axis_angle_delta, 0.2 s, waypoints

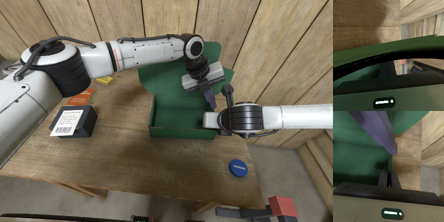R 481 -157 26, 56 0 -83, 1 -100 0, 8. L 526 -157 90, 3 -48 -88, 1 -88 48, 0. Base. Camera 142 7 481, 65 4 -76, 6 -100 0

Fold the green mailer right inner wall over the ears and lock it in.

right position: 0.0 -0.1 -2.0; rotation: 0.00 1.00 -0.02 1.0; gripper: 0.8
left position: 0.1 0.2 -2.7; rotation: 1.00 -0.02 0.01 2.1; gripper: 0.0
